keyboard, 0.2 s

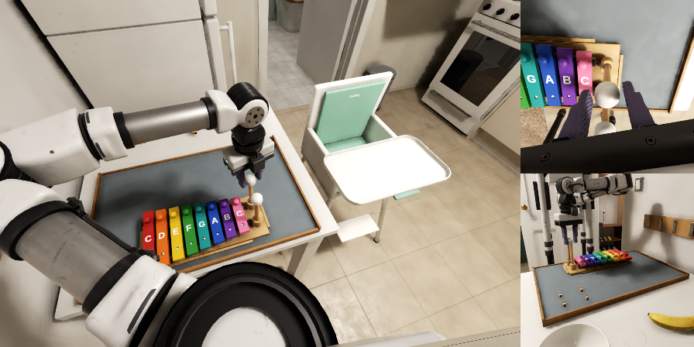R -27 472 354, -1 100 0, 84 0 54, 39. Base. Camera 645, 0 79 62, 100 0 0

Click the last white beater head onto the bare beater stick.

> d1 r13
